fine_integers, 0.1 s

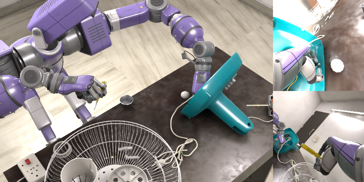R 518 -11 292, 48 39 -78, 52 60 61, 2, tips 19 34 106, 19 57 107, 6 45 63, -10 43 55. L 556 422 9, 8 7 -99, -64 77 0, 11, tips 18 -28 106, 18 -66 108, 6 -43 75, -10 -40 66. Camera 1203 -369 1143, -55 40 -73, 61 79 -3
51847,-1121,29249,9893,25067,8159,176,1892,3384,10620,1853,5655,10741,644,4465,6282,-989,4272,5531,55626,42192,852,-10350,28579,539,1106,1760,-2841,10637,1758,-6552,10762,619,-4344,7458,-978,-3998,6645

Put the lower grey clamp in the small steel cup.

51859,-1115,29246,9895,25070,8161,58,1999,4097,10319,1986,4868,10268,645,4468,6274,-986,4235,5564,55714,42238,752,-10361,28581,551,1094,1769,-2860,10636,1753,-6561,10764,618,-4337,7459,-977,-4083,6573
